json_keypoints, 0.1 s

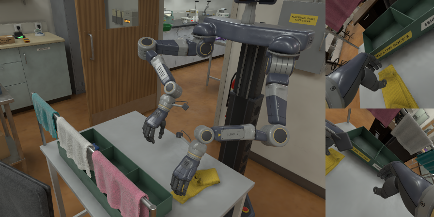R 512 -89 153, 0 0 -100, 100 4 0, 34, tips 14 23 125, 21 71 126, 4 72 125, -12 72 122, -28 74 109. L 567 126 57, -4 0 -100, -100 -7 4, 41, tips 15 -18 124, 21 -75 125, 4 -75 125, -12 -76 121, -28 -77 109. Base. Camera 1141 589 794, -62 -63 -46, -73 68 4
{"right": {"points": [511.6, -89.1, 273.4, 484.8, -90.2, 153.4, 538.8, -88.2, 153.5], "thumb": [14.4, 22.5, 124.7], "index": [20.8, 71.4, 125.7], "middle": [3.6, 71.7, 125.3], "ring": [-12.4, 71.5, 121.8], "little": [-27.7, 73.8, 109.1]}, "left": {"points": [572.6, 125.2, 176.6, 536.8, 123.5, 58.0, 597.8, 127.5, 55.4], "thumb": [15.0, -18.5, 124.1], "index": [20.9, -74.6, 125.3], "middle": [3.9, -74.7, 125.4], "ring": [-12.2, -75.6, 121.4], "little": [-27.9, -77.3, 109.1]}, "base": [0.0, 0.0, 0.000]}

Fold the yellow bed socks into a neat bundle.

{"right": {"points": [511.2, -89.0, 273.5, 484.4, -90.1, 153.5, 538.5, -88.1, 153.6], "thumb": [14.5, 22.3, 124.7], "index": [20.7, 71.5, 125.7], "middle": [3.6, 71.8, 125.2], "ring": [-12.3, 71.6, 121.8], "little": [-27.7, 74.0, 109.1]}, "left": {"points": [578.3, 125.5, 159.9, 543.1, 123.3, 41.1, 604.1, 128.1, 38.8], "thumb": [15.1, -18.3, 124.1], "index": [20.9, -74.6, 125.2], "middle": [4.0, -74.8, 125.3], "ring": [-12.1, -75.6, 121.4], "little": [-27.8, -77.5, 109.0]}}
